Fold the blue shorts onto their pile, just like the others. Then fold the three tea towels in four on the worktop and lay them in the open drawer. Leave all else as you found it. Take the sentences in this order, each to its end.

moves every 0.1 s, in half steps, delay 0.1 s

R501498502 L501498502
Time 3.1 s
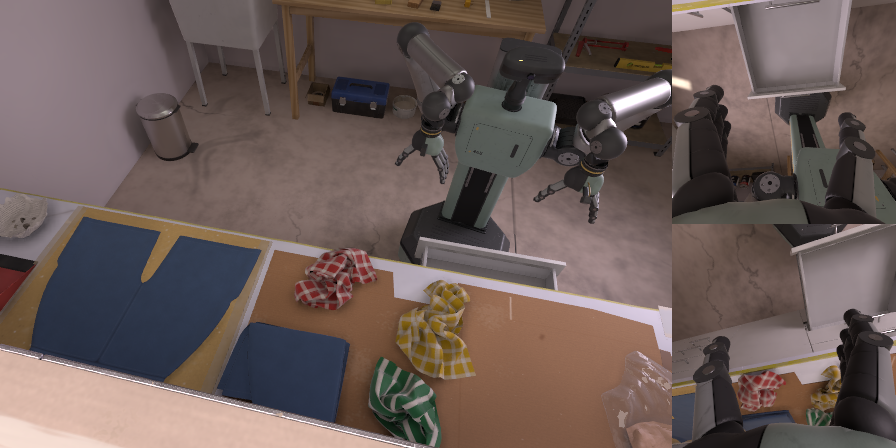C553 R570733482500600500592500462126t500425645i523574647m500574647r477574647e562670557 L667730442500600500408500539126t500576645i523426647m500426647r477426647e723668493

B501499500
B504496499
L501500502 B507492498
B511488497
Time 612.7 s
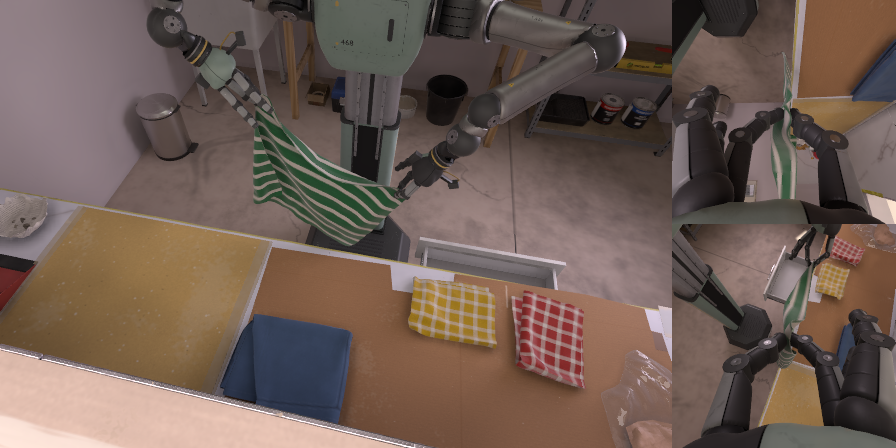C553 R455651456568573503518487402000t500495644i523578645m500507648r477587641e390602533 L545708437452587509472495404000t500510646i523422645m500493648r477422645e645621463

R482524509498510494500 L509474502497498490500
R481524508500510494500 L506472500498498492500
R483528507500510494500 L506474500498498492500
R483530507500510494500e486540515 L508474500495496491500
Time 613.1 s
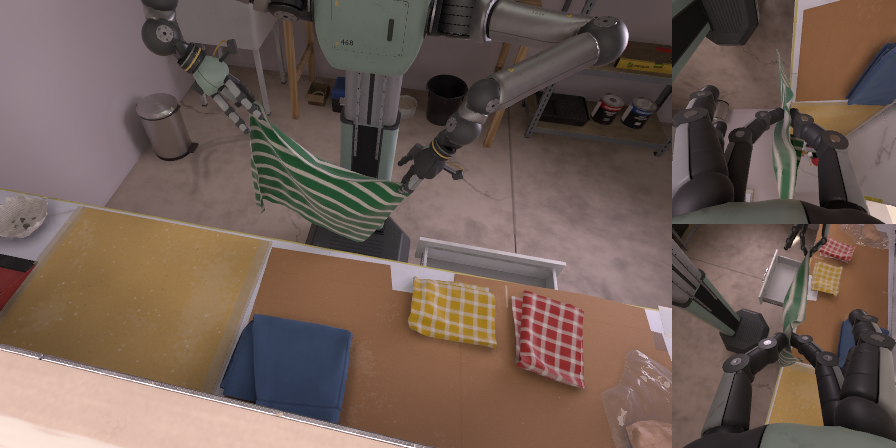C553 R451656457571570498510486402000t500495644i523578645m500507648r477587641e387607537 L547703436456590507473494404000t500510646i523422645m500493648r477422645e644618463

R483530507498510494500 L507474502495496491500
R484532509498510494500 L507474502498498492500
R486532508500510494500 L507476502498498492500
R487534506500510494500 L506474500497496490500
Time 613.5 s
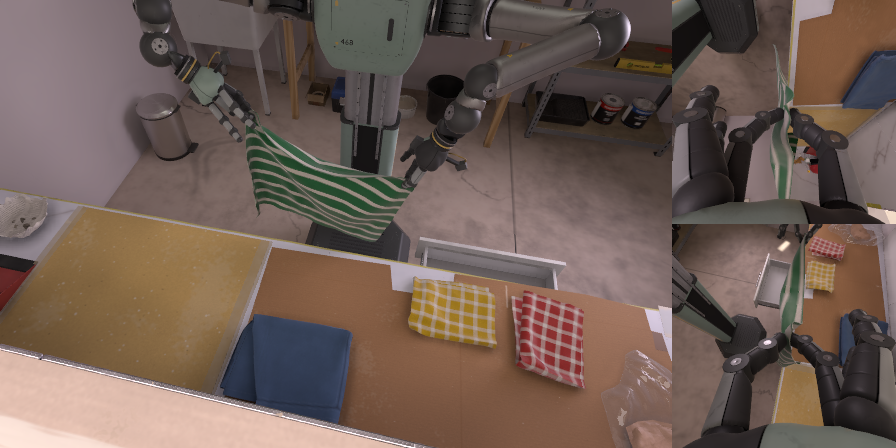C553 R447664458574566492501486401000t500495644i523578645m500507648r477587641e384617543 L548697436463593503475493403000t500510646i523422645m500493648r477422645e643613463

R487534506498510494500 L506476500497496490500
R488536508500510494500 L504476501496498493500
R487534506500510494500 L503476503496498493500e489476499
R489532505499508496500 L505478503498498492500e485474498
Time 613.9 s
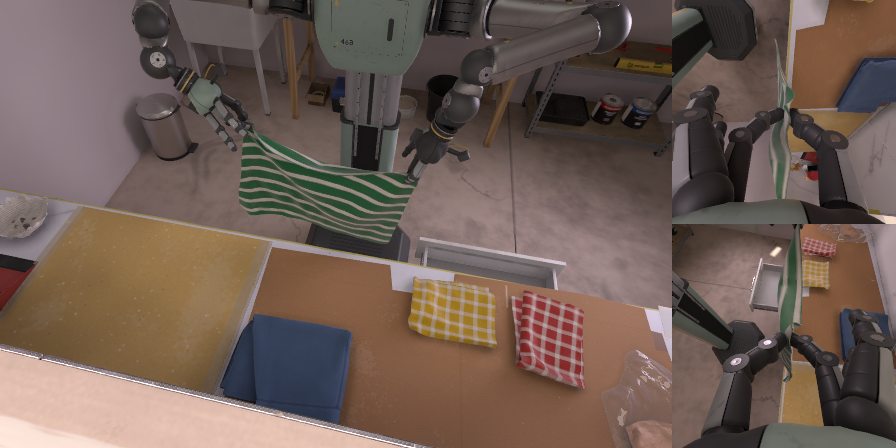C553 R445671459577563487494486401000t500495644i523578645m500507648r477587641e383622547 L549693436468595501476492403000t500510646i523422645m500493648r477422645e641610463

R492530507499508496500 L504480501498498492500
R493530506499508496500 L502482501498498494500
R495526504501506496500 L502484501498498494500
R497524503501506496500 L502486501498498494500
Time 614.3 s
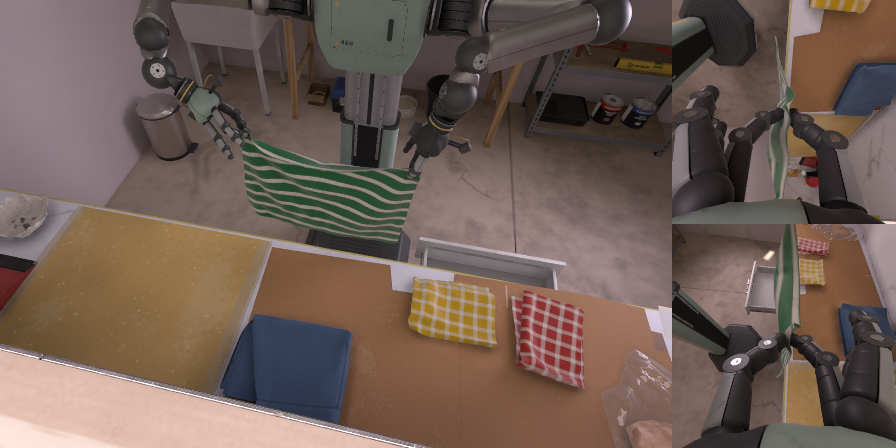C553 R442679459578560482488486402000t500495644i523578645m500507648r477587641e382628552 L550689436474596498478492403000t500510646i523422645m500493648r477422645e638605463

R497522505499506498500 L502486501499498496500
R497520505499506498500 L503488503499498496500
R497516505499504498500 L503490503
R499514502499504498500 L503490503497500497500
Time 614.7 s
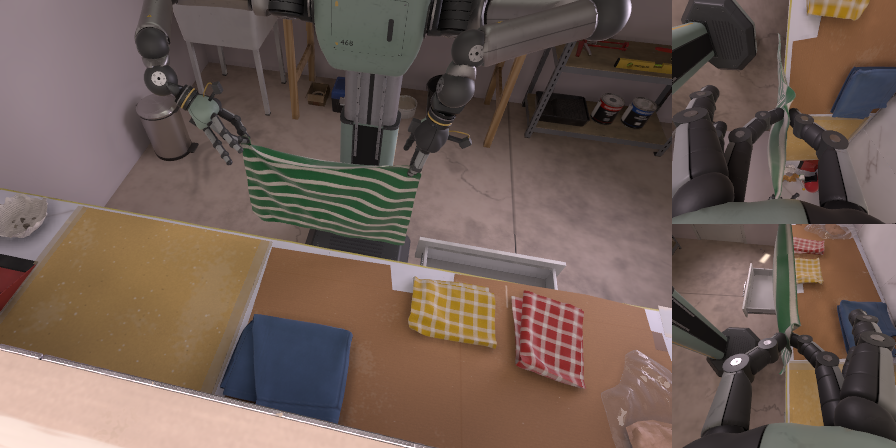C553 R441683460578558479484486402000t500495644i523578645m500507648r477587641e382630554 L550687436476597497478492403000t500510646i523422645m500493648r477422645e637603463

R501510502 L502492501
R499508504499502498500 L501494502499498498500
hold
R501500502 L503498503500500500500
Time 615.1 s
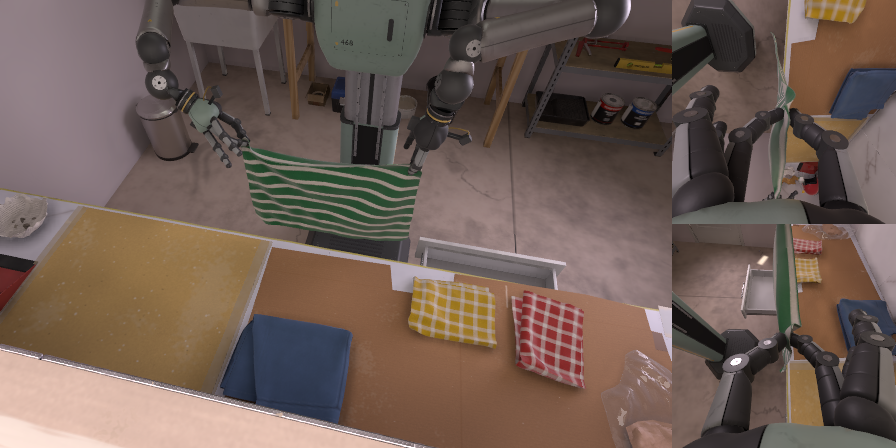C553 R440686460579557478482486403000t500495644i523578645m500507648r477587641e382631555 L550685436478597496479491403000t500510646i523422645m500493648r477422645e636602462

R502498501
hold
hold
hold
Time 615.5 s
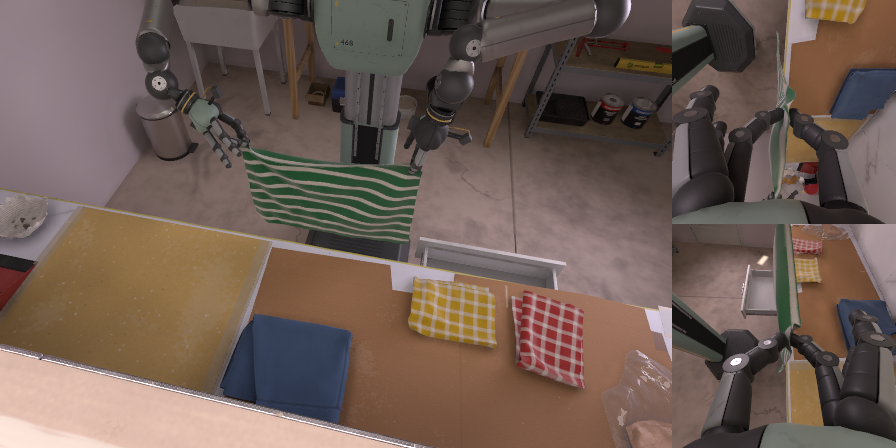C553 R440686460579557477482486403000t500495644i523578645m500507648r477587641e382631555 L550685436478597496479491403000t500510646i523422645m500493648r477422645e636602462

R504498501 L502500501
R504498499
L504500501
hold
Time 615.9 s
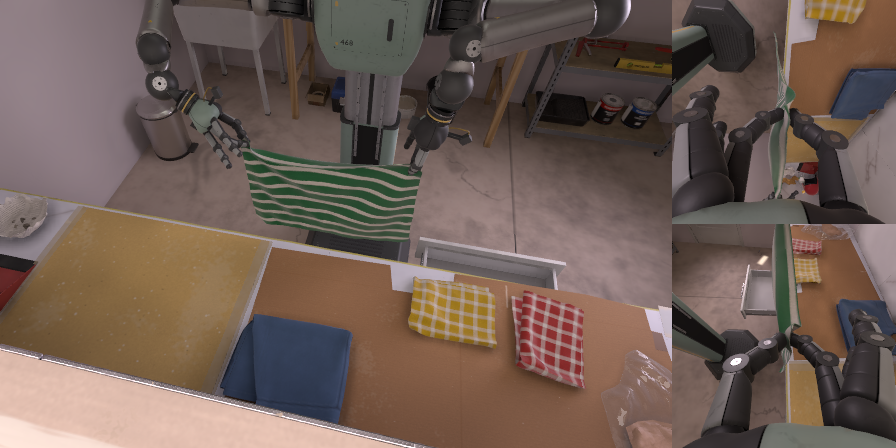C553 R441686459579557477482486403000t500495644i523578645m500507648r477587641e382631555 L550685436478597496479491403000t500510646i523422645m500493648r477422645e636602462

hold
hold
hold
hold
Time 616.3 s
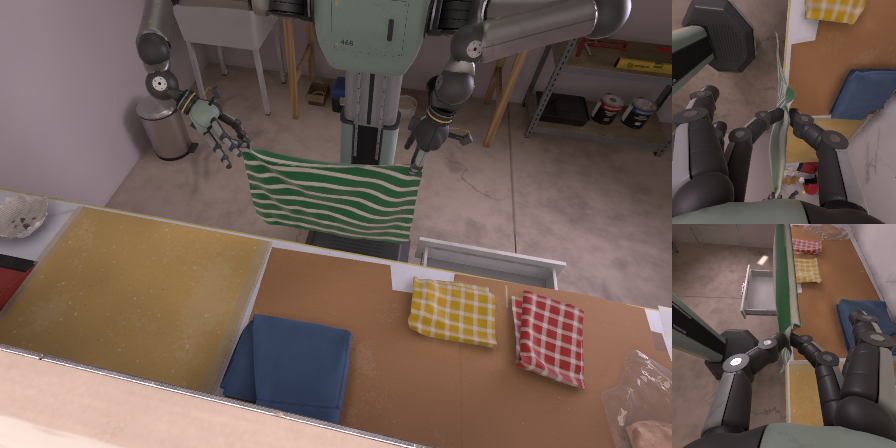C553 R441686459579557477482486403000t500495644i523578645m500507648r477587641e382631554 L550685435478597496479491403000t500510646i523422645m500493648r477422645e636602463

hold
hold
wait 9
R503504503 L503504503
R501512502498500499500 L502512501498500501500
